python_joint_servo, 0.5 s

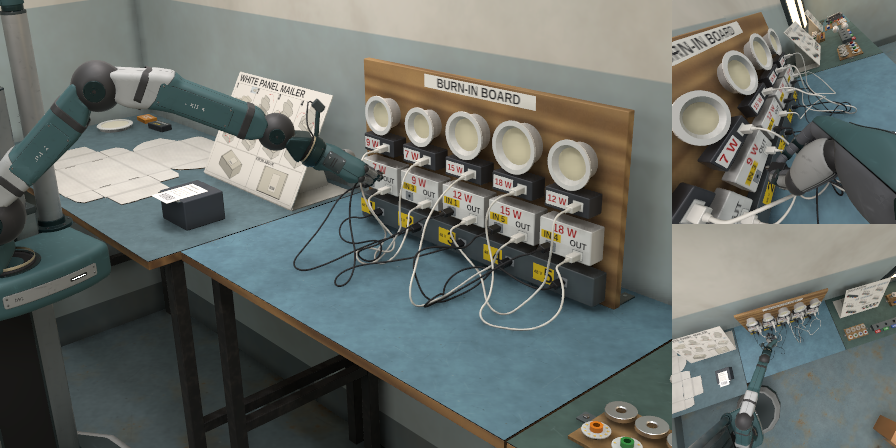R joints -51 37 78 8 88, 515 626 183, -6 88 -46, 95 -9 -31, 3, tips 15 35 124, 16 60 125, 7 45 63. Torso joints 473. Base. Camera 1732 -695 802, -66 65 -38, 72 70 -5
arm.servo_j([-0.898, 0.654, 1.366, 0.142, 1.536])
arm.gripper.move(0.003)
arm.move_thumb(0.015, 0.035, 0.124)
arm.move_index(0.016, 0.060, 0.125)
arm.move_middle(0.007, 0.045, 0.063)
torso.move(0.473)
base.move(0.000, 0.000, 0.000)

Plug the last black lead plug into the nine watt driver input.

arm.servo_j([-0.924, 0.841, 1.214, 0.097, 1.538])
arm.gripper.move(0.000)
arm.move_thumb(0.017, 0.047, 0.120)
arm.move_index(0.018, 0.048, 0.121)
